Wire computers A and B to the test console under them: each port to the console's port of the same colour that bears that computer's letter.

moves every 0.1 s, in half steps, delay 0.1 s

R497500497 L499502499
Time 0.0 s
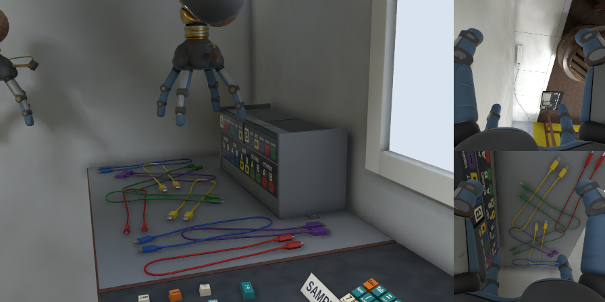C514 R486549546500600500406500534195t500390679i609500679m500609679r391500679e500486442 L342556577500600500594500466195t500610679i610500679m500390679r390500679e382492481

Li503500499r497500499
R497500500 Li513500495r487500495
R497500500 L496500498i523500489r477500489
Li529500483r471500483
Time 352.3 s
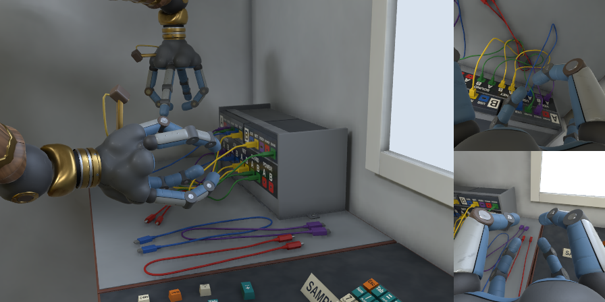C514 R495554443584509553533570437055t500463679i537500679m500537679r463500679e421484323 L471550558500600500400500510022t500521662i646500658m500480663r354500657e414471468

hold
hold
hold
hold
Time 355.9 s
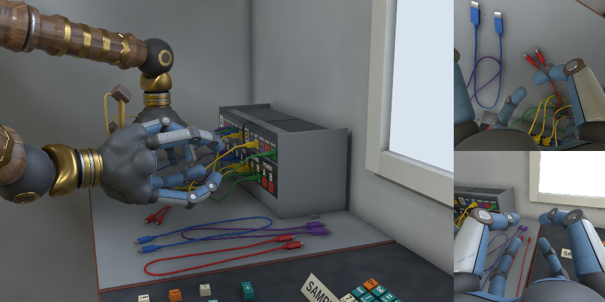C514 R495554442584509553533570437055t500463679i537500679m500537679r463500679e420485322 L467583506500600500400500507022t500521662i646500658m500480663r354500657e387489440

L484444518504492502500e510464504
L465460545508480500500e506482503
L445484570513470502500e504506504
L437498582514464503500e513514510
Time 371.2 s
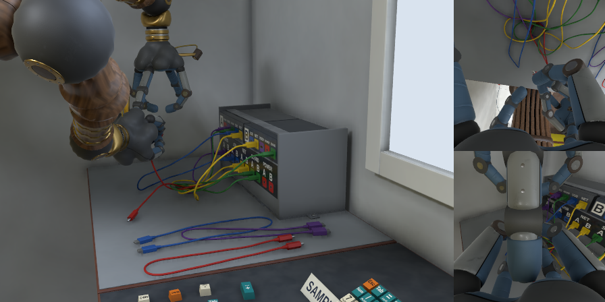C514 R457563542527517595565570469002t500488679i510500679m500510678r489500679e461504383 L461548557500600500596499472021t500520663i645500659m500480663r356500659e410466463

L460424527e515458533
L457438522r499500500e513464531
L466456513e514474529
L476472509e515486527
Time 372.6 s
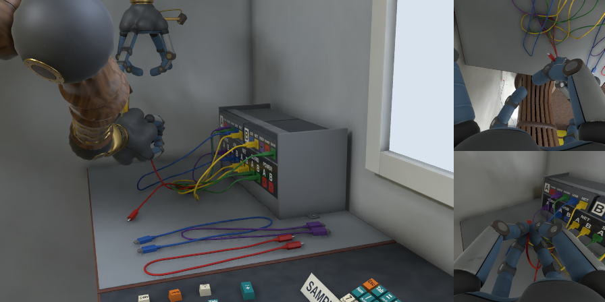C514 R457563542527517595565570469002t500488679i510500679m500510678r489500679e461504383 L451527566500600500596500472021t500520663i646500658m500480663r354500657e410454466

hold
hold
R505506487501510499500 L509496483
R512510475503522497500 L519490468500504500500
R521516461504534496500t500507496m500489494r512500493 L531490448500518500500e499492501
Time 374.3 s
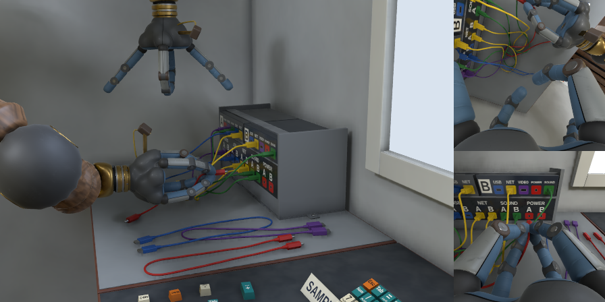C514 R494582516594505532519570432001t500488678i510500679m500509678r490500679e445544393 L469538539499600500495500400021t500520663i646500658m500480663r354500657e402454457

R548536515500500500500 L518526469499568499500
R537530509 L518526469499568499500e512502513
R527524508 L518526469500568500500e514502514
R513514505 L518526469500566500500e512502513
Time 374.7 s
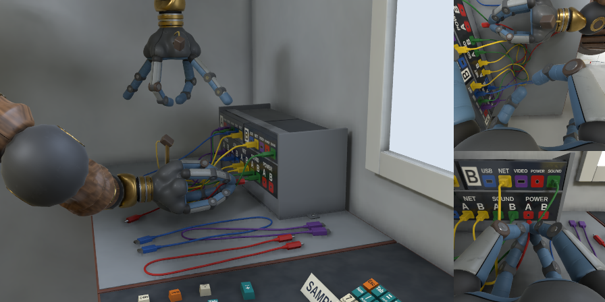C514 R504589519595505532519570432001t500488678i510500679m500509678r490500679e445545398 L473543533500600500446500416021t500520663i646500658m500480663r354500657e402455456

R503506500 L516526471500566500500e512504513
L518526469500568500500e512504513
L516526471500564500500e512504513
L515522475499554499500e514502514
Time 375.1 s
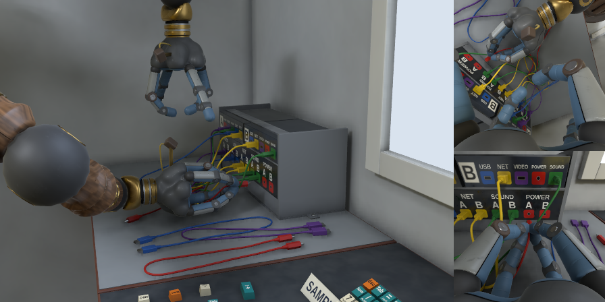C514 R505590520595505532519570432001t500488678i510500679m500509678r490500679e445546399 L477549527499600500411499454021t500520663i646500658m500480663r354500657e402456455

L510516482500540497500e514502514
L506508489501522499500e511496514
Le512496516
hold
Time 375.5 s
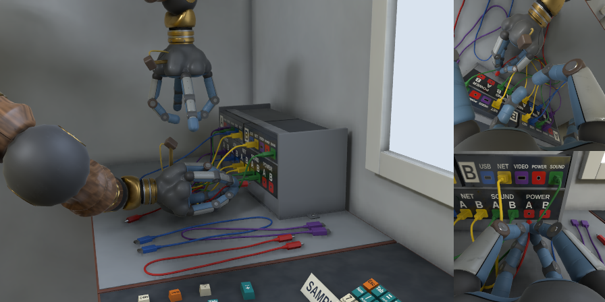C514 R505590520594506532519570432001t500488678i510500679m500509678r490500679e446546399 L479552524500600500402500478021t500520663i646500658m500480663r354500657e402456455

hold
hold
R514502500
R530502505501498501500
R532500508500496503500
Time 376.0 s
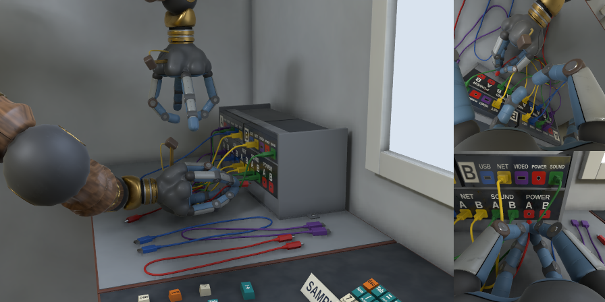C514 R506590520595506532519570432001t500488678i510500679m500509678r490500679e446545400 L479552524500600500403500477021t500520663i646500658m500480663r354500657e402456455

R528500506
R521500505500498500500
R513500502
R508500500
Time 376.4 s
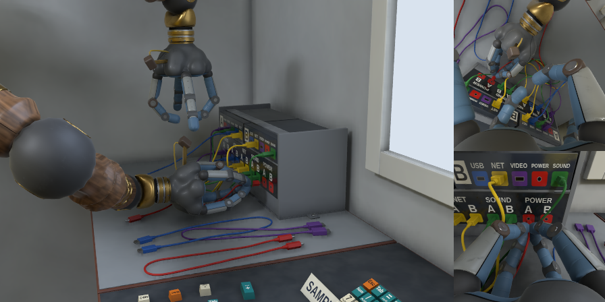C514 R512590522594507534520570432001t500488678i510500679m500509678r490500679e447543401 L479552524500600500403500477021t500520663i646500658m500480663r354500657e402456455

R508500500
R510500502
R510500502
R508500500
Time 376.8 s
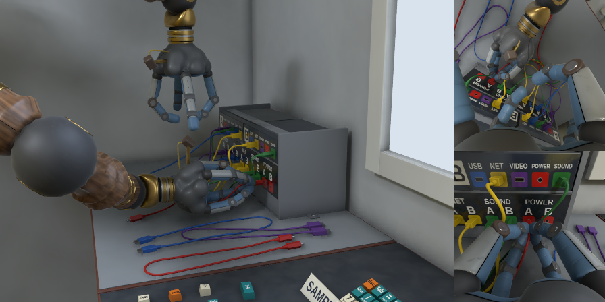C514 R514590523594507534520570432001t500489678i510500679m500509678r490500679e448543401 L479552524500600500403500477021t500520663i646500658m500480663r354500657e402456455

hold
hold
R513502499t500515491i477500485m500478485r523500485
R520502500t500519488i471500480m500473480r528500480
R523500500m500472480r529500480
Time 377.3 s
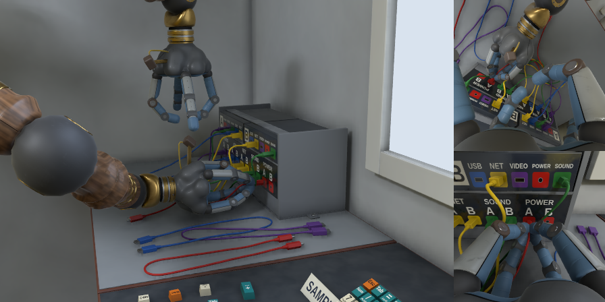C514 R515590523594507534520571432001t500489678i510500679m500509678r490500679e448543402 L479552524500600500403500477021t500520663i646500658m500480663r354500657e402456455

R523500500
R528500501i471500480 L500502497
R534500501
hold
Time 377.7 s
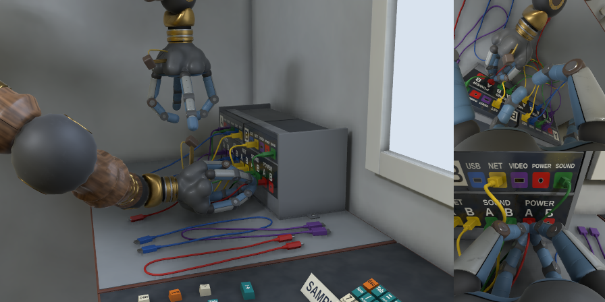C514 R516590523594507535520571432000t500489678i509500678m500509678r490500678e448543402 L479552524500600500403500477021t500520663i646500658m500480663r354500657e402456455

R534500501
hold
hold
R527500496
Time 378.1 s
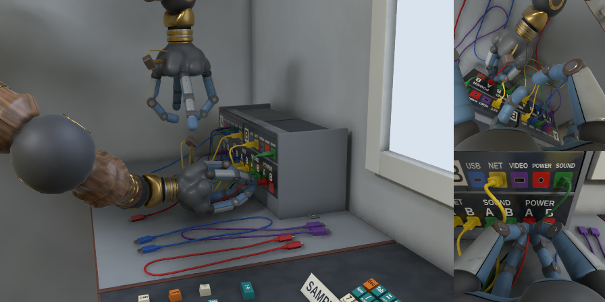C514 R516590523594507535520571432000t500489678i509500678m500509678r490500678e448543402 L479552524500600500403500477021t500520663i646500658m500480663r354500657e402456456

R519500493
R510500493
R503500492i472500480m500473481r528500480
R502500490t500512491i481500486m500482487r519500486
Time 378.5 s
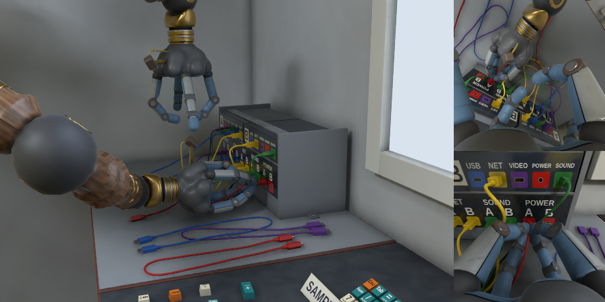C514 R516590523594507535520571432000t500489678i509500678m500509678r490500678e448543402 L479552524500600500403500477021t500520663i646500658m500480663r354500657e402456456

R502500493t500499497i499500495m500500496r502500495
R500500494t500490500i511500500m500512500r489500500
R497500494t500489502i513500502m500515502r487501502
R496500493t500490503i514500504r487501503
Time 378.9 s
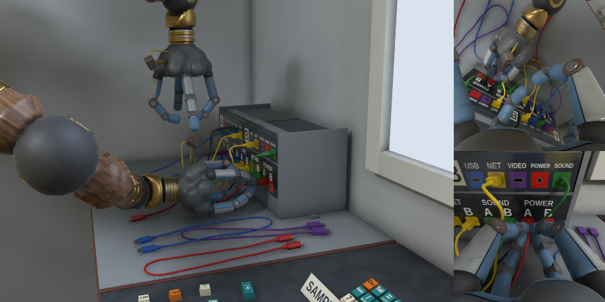C514 R516590523594506535520571432006t500485677i511500676m500511676r487500676e448543401 L479552524500600500403500477021t500520663i646500658m500480663r354500657e402456455

R494500494t500493502i512500503m500506502r490501503
R482500493i509500503r492500502
R468500489t500498500i507500502
R454496483m500499500
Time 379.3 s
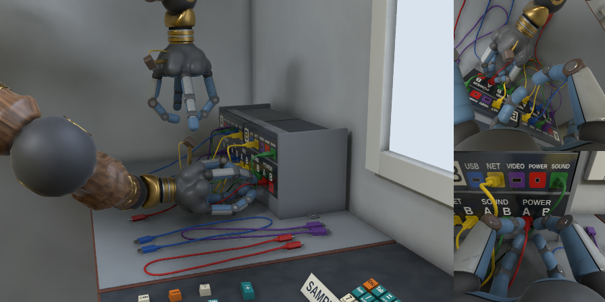C514 R514590521594507534520570432029t500474680i524500679m500523679r476500679e448543400 L479552524500600500403500477021t500520663i646500658m500480663r354500657e402456455

R441490479t500507497i492500496m500492496r508500496
R428474474t500514493i479500490m500482491r520500490
R419456470t500520489i471500483m500475484r529500483
R417444457500498500500t500515491i477500486m500480487r523500486
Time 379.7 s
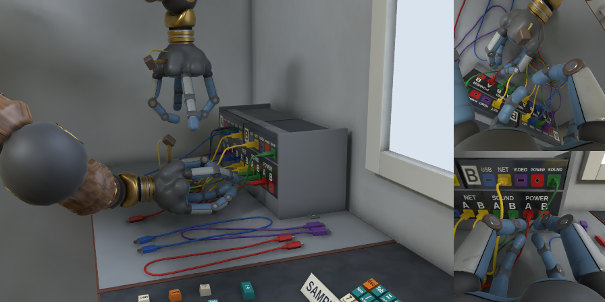C514 R501587518594507535520571432015t500481676i519500676m500515675r481500676e446544395 L479552524500600500403500477021t500520663i646500658m500480663r354500657e402456455

R419442445500496500500t500508495i487501491m500487491r514501491
R432442426500492500500t500500499i496501497m500497497r504501497
R448446408501488499500t500486504i513501504m500515504r487501504 L499502496500498500500
R460448397501484499500t500476506i525501507m500527507r475501507 L492508494500484500500
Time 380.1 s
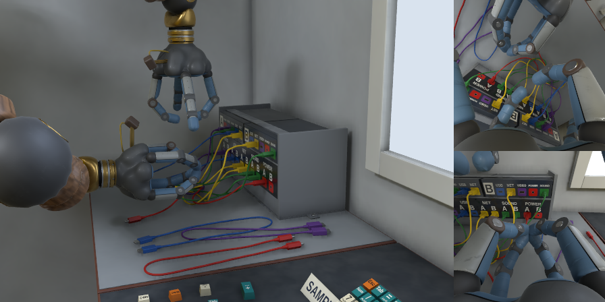C514 R484575506592508538522570432002t500488673i511499672m500509671r489499672e445539381 L479552524500600500403500477021t500520663i646500658m500480663r354500657e402456455

R467450393500484500500t500478505i524501506m500526507r476501506 L485516490500468500500
R480452389500486500500i516500504r484500504 L476524487500452500500
R495456385500488500500 L472530485500440500500e499518493
R517464384500490500500 L469534485500436500500e496514493
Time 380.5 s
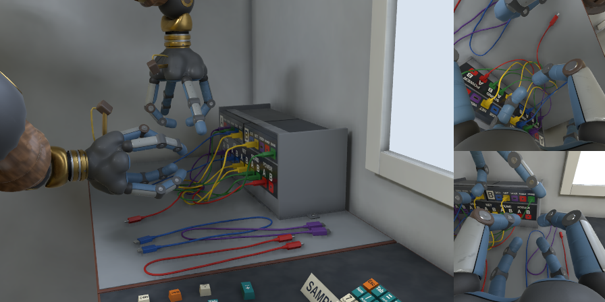C514 R476564484587509548529571436052t500463678i535500678m500535678r465500678e443519356 L476555522500600500410500456021t500520663i646500658m500480663r354500657e400459453

R535470386499494499500 L468534484500434500500e495516491
R552478392 L469534482500434500500e493518490
R562482399500498500500e462418445 L471532484500434500500e496520490
R560490412e445456445 L469536485500434500500e495520491
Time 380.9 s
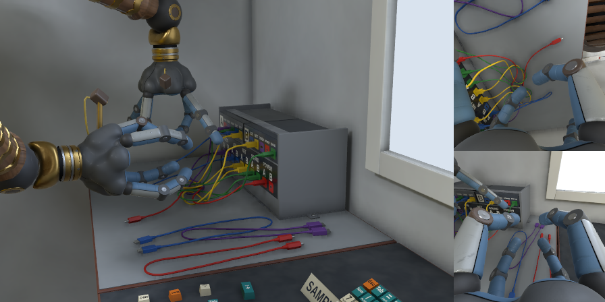C514 R483557461585509553532570437055t500462678i537500679m500537679r463500679e434495335 L470562519500600500443500418021t500520663i646500658m500480663r354500657e396463448

R551492423e433492445 L468534484500434500500e495514491
R537494443e444510462 L468532484500434500500e493510493
R523494461e471506481 L469532482500434500500e495516491
R512498480e497500497 L469536485500434500500e495516491
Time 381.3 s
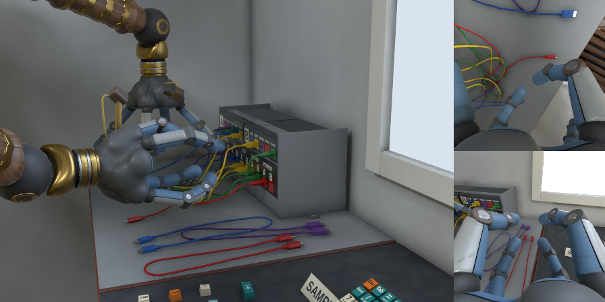C514 R494554445584509553532570437055t500462678i537500679m500537679r463500679e418489322 L463569516500600500490500400021t500520663i646500658m500480663r354500657e392467444

R503502492e513500507 L471536484500434500500e495514491
R500502497 L471532484500434500500e494508494
L469532482500434500500e494508494
L468534484501434501500e494514494
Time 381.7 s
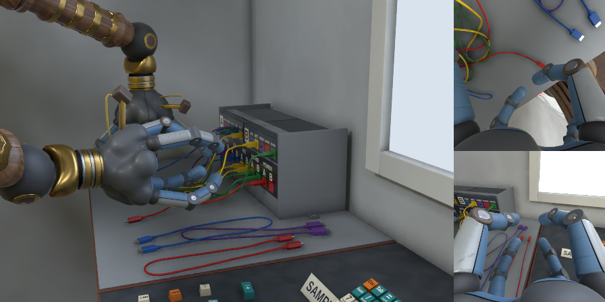C514 R495554442584509553532570437055t500462678i537500679m500537679r463500679e416489320 L457577513501600499540499408021t500520663i646500658m500480663r354500657e389470441

L471534484501436501500e499508499
L475526485500448500500e506488506
L482518487500462500500e507484507
L490510493500478500500
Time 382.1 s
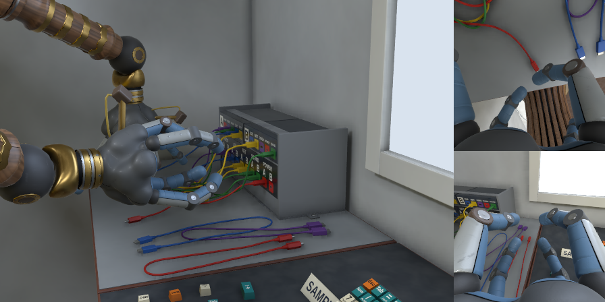C514 R495554442584509553532570437055t500462678i537500679m500537679r463500679e416489320 L450583510500600500577500436021t500520663i646500658m500480663r354500657e386470439

hold
hold
hold
L497518494500512500500
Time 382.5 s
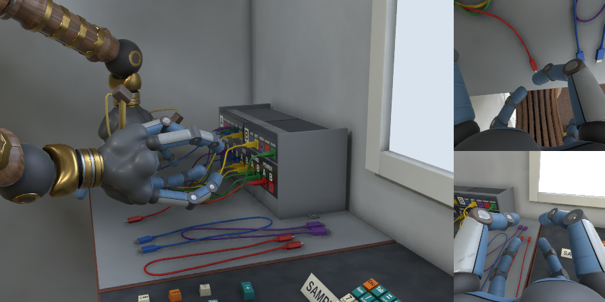C514 R495554442584509553532570437055t500462678i537500679m500537679r463500679e416489320 L449584510500600500583500444021t500520663i646500658m500480663r354500657e385470438

L497534491501522499500
L497554486501534499500
Re514500509 L495566483500544500500e513542507
L495564483500542500500e521526513
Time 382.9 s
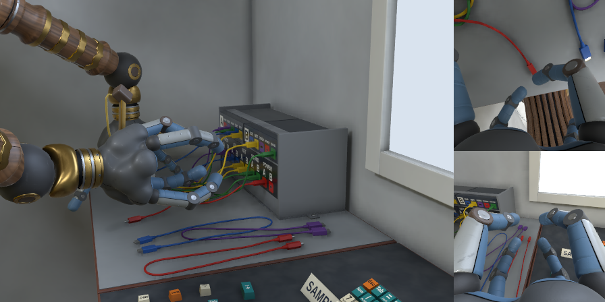C514 R495554442584509553532570437055t500462678i537500679m500537679r463500679e416489320 L449593508500600500570500429021t500520663i646500658m500480663r354500657e385475438

L497552489500532500500e518520513
L497538491500518500500e515516510
L496528496501508499500
L499520496
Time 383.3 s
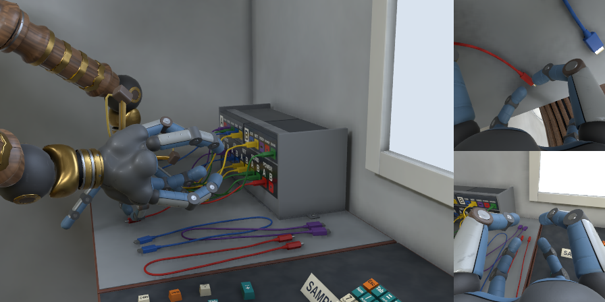C514 R495554443584509553532570437055t500462678i537500679m500537679r463500679e416490320 L448604506500600500554500416021t500520663i646500658m500480663r354500658e386480439

L500518497t500497500m500502500
L499516499t500495500m500505500
L500508497t500495500
L500506497t500495500m500505500
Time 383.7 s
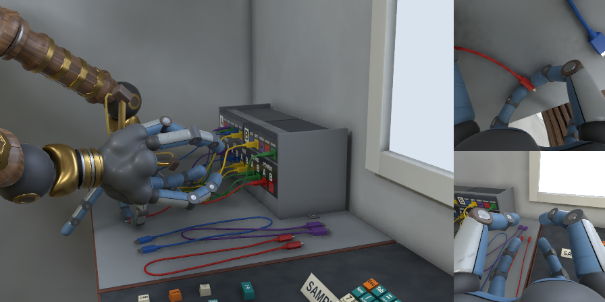C514 R495554442584509553532570437055t500462678i537500679m500537679r463500679e416490320 L448607506501600500554500416015t500517662i646500658m500483662r354500658e386483439

L499508499t500495500m500504500
Lt500501500m500500501
Lt500499498i498500502m500504497r501500501
Li494500505r504500503
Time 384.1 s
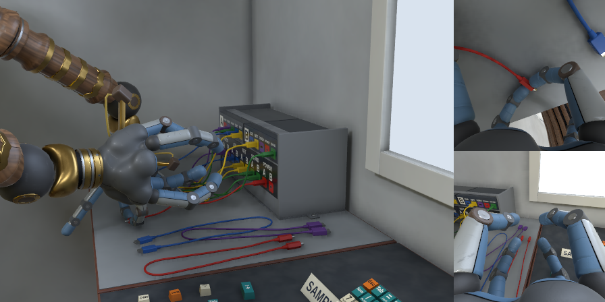C514 R495554442584509553532570437055t500462678i537500679m500537679r463500679e416490320 L448607506501600500554500416010t500514662i646500658m500485662r354500658e386483439

L499504496t500497499i493500506r505500504
L499494496i494500505m500503499r505500504
L500484497i494500504r507500505
L499476499r507500505
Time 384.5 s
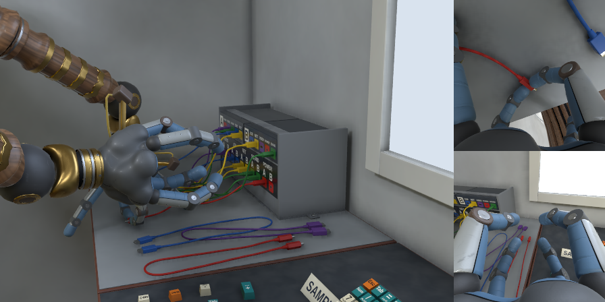C514 R495554443584509553532570437055t500462678i537500679m500537679r463500679e416490320 L448606506500600500554500416007t500513661i639500664m500486661r359500662e386483439

L499474499i496500502m500503498
L500468503t500498499i497500502m500504498r504500503
L501458510t500497498i496500503m500505497r505500503
L501440521499506501500t500496498i496500503m500506497r506500504e522458515
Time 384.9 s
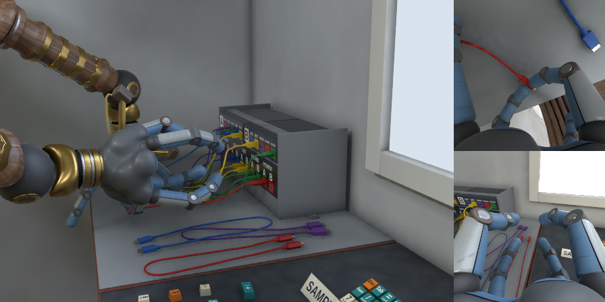C514 R495554442584509553532570437055t500462678i537500679m500537679r463500679e416490320 L448599507501600500554500416006t500513662i633500667m500487661r366500667e385480438

L502428534500514500500t500496497i494500504m500507496r506500504e524454519
L502428545500532500500t500495497i494500504m500508495r505500503e529458525
L500436552501552501500t500494496i494500504m500509494r505500503e535468530
L500438555501562501500i495500503r505500503
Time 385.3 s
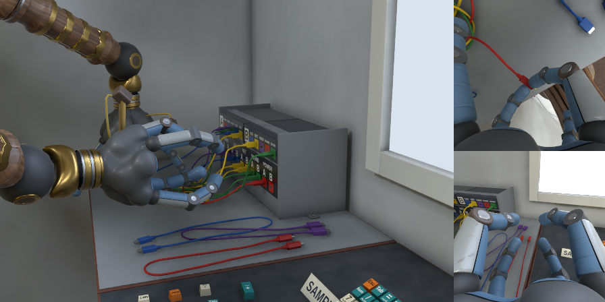C514 R495554442584509553532570437055t500462678i537500679m500537679r463500679e416490320 L449584516501600500538499407006t500512662i627500671m500487662r373500671e387471440

L499444554500564500500t500493495i495500502m500510493r505500503
L499452548500564500500t500492495i496500502m500511492r506500503
R496502498 L502458540500564500500t500492494i495500502m500512491r506500503e536478535
R487504507500496500500 L506466533501564501500i495500502r505500502e533480532
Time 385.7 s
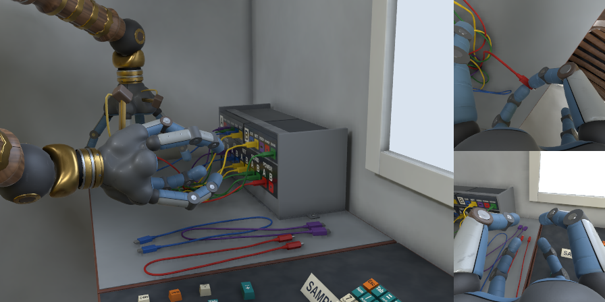C514 R495554443584509553532570437055t500462678i537500679m500537679r463500679e416489320 L449572527501600499489499401005t500512662i621500674m500487662r379500675e392465444

R474506519500492500500e501522504 L508474528501564501500e532488530
R458508537500486500500e492536500 L508480523501564501500e528492529
R439508552499478501500e507524507 L510482519500564500500e529488530
R425510566499472501500 L512482516500564500500i499500501r501500501e528490529
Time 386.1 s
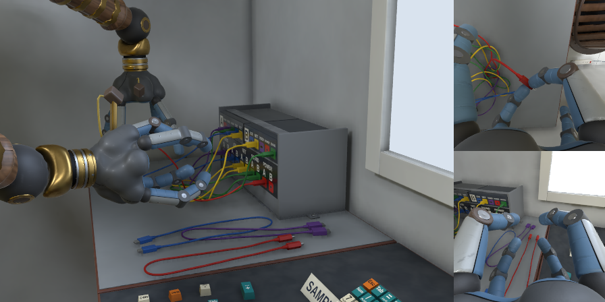C514 R488555449580509560537570439055t500462678i537500679m500537679r463500679e413494319 L451566534500600500444500417005t500512662i617500676m500487662r383500676e396462448

R415512576497470503500 L512484519500562500500e528490529
R412512579497468503500 L512484519500562500500e529486533
R412512582497466503500 L511484517500564500500e526488530
R413512580497466503500 L510484516501564499500e523490527
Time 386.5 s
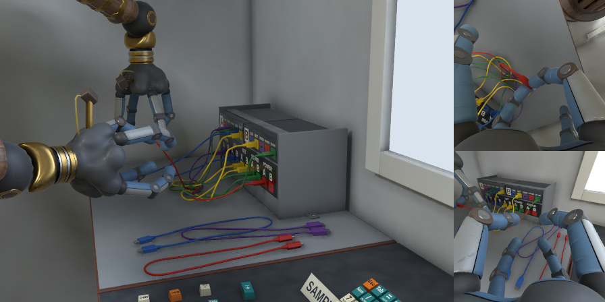C514 R469557467564512576549570447055t500462678i537500679m500537679r463500679e418496322 L454563538500600499412499453005t500512662i616500677m500487662r384500677e400459452

R411512580497468503500 L512484516501564499500e525490529
R411514580497468503500 L512484516500564500500e528488535
R415514579497468503500 L511488517500564500500e528490535
R424512570497470503500 L512508524500556500500e536498543
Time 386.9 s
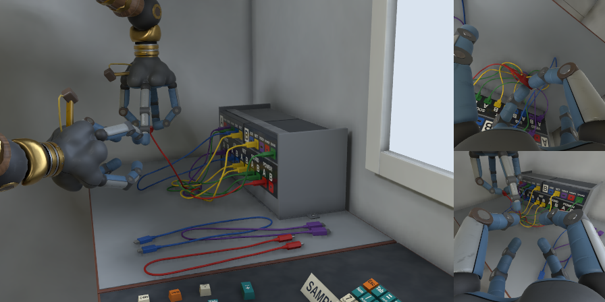C514 R449560486545515588559569458055t500462678i537500679m500537679r463500679e428499331 L456559542500600499400500501005t500512662i616500677m500487662r384500677e402457456

R434508558499474501500 L514526529500542500500
R451508541499480501500 L511534526500522500500
R468506528499486501500 L507532519501508499500
R483504511 L501518507
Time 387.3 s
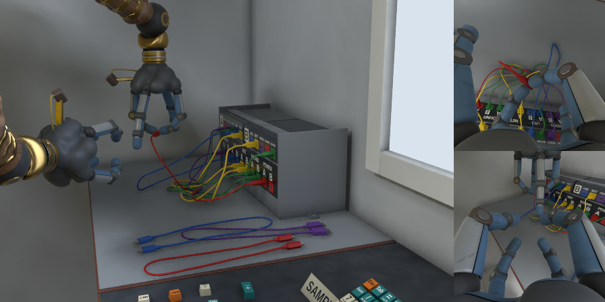C514 R436562499529517594564570468055t500462678i537500679m500537679r463500679e438501341 L459564548499600499404500527005t500512662i616500677m500487662r384500677e407459461

L499506499
hold
hold
hold
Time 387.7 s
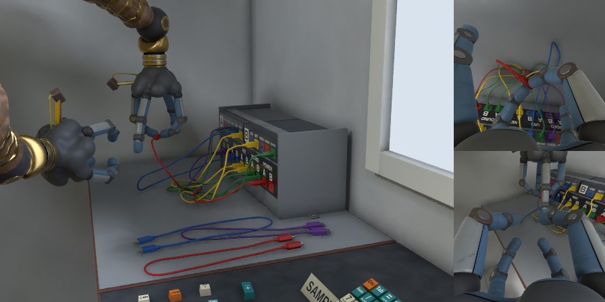C514 R435562500527517595565570469055t500462678i537500679m500537679r463500679e439502342 L459566549500600500404500527005t500512662i616500677m500487662r384500677e408460462

hold
hold
R502502496 L499500499
hold
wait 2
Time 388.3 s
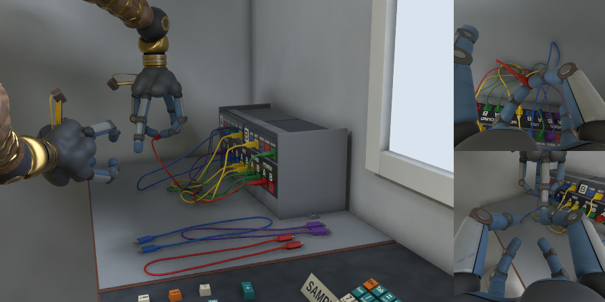C514 R435562500527517595565570469055t500462678i537500679m500537679r463500679e439501342 L459566549500600500404500527005t500512662i616500677m500487662r384500677e409461462

R511496500 Lt500493494m501511492
R527490505
R545482509 Lt500494495m501510493
R555478520
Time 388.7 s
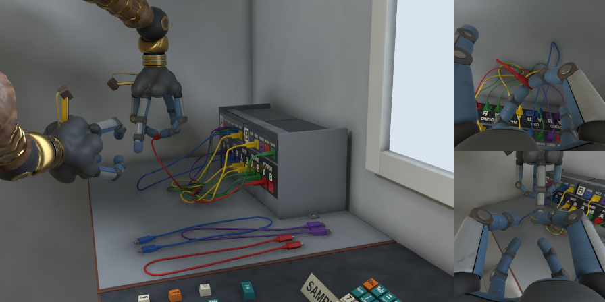C514 R439560501527517595565570469055t500462678i537500679m500537679r463500679e440500343 L459566549500600500404500527005t500512662i616500677m500487662r384500677e409461462

R551484548
R544492580
R541498613
R537500628t500502500i497500500m500497500r503500500 Lm501509493
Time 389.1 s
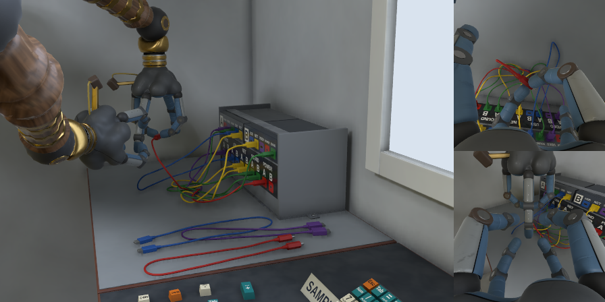C514 R450557515527517595565570469055t500462678i537500679m500537679r463500679e449497353 L459566549500600500404500527005t500512662i616500677m500487662r384500677e409461462

R526506602t500504500i495500500m500495500r505500500
R514512564i495500500m500495500r505500500
R508522537t500504500i494500500m500495500r505500500
R505530523t500504500i494500500m500495500r505500500
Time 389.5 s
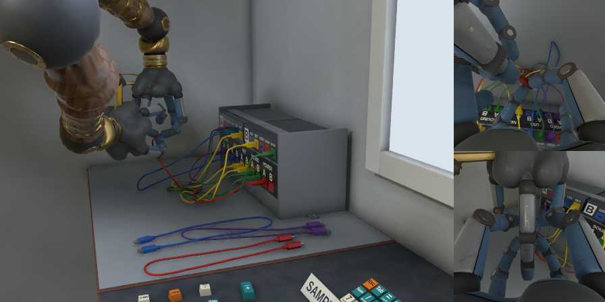C514 R456559535527517595565570469047t500466678i533500679m500533679r467500679e460499375 L459566550500600500404500527005t500512662i616500677m500487662r384500677e408460462

R504530516t500504501i494500500m500495500r505500500
R503528514t500504501i494500500m500495500r506500500
R504520510t500505500i494500500m500495500r506500500
R501512504t500506500i494500500m500495500r506500500
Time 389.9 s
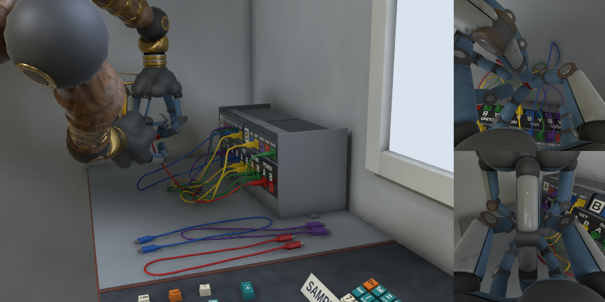C514 R457565540527517595565570469036t500471679i526500679m500527679r473500679e460505380 L459566549500600500404500527005t500512662i616500677m500487662r384500677e408460462

R500504500t500506500i494500500m500495500r506500500
Rt500505500i494500500m500494500r506500500 L499498496
R500498497t500506499i494500499m500494499r506500499 L500498497
R500498497t500506499i493500499m500494499r506500499 L500498497
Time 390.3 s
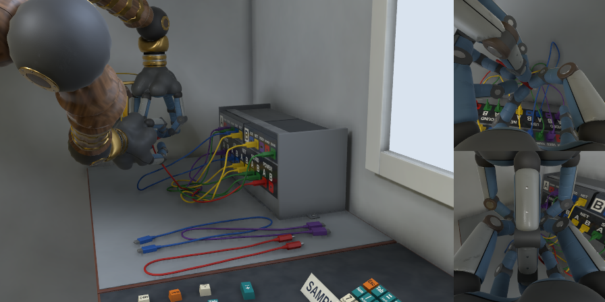C514 R457565540527517595565570469023t500479679i519500680m500521679r480500679e461506381 L459566549500600500404500527005t500512662i616500677m500487662r384500677e408460462

R500498500t500505500i494500500m500495500r506500500 L500498497
Rt500504500i495500500m500496500r505500500
R500498500t500504500i494500500m500495500r505500500 L499498499
R501498501t500505500i499500499m500495500r506500499 L497496497t500496496m500507495
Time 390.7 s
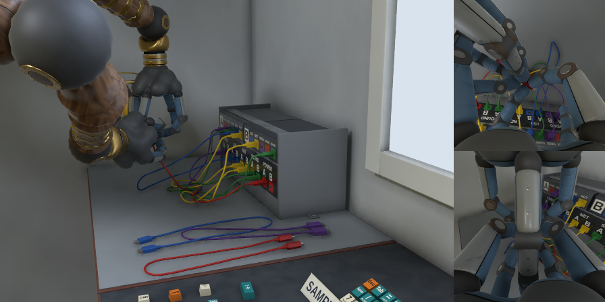C514 R458565541527517595565570469011t500485679i513500680m500515679r487500679e461505382 L460565549500600500404500527005t500512662i616500677m500487662r384500677e408460462

R500498503t500499500m500495500r506500500 Lt500499499m500502499
Rt500499500m500494500r501500500 L499498496t500501500m501500500
R500498500m500493499r500500499 L499498496t500501500m501499500
Rm500491500 L500498497t500502500m501498500
